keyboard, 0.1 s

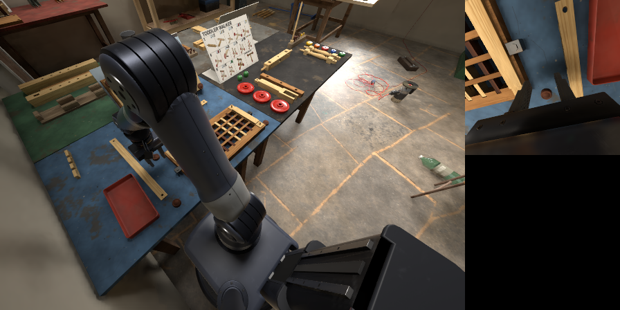R -310 580 374, 0 100 1, -67 0 -74, 46. Base. Head -46 56. Camera 664, 0 83 56, 100 0 0

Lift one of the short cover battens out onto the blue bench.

> d22 s2
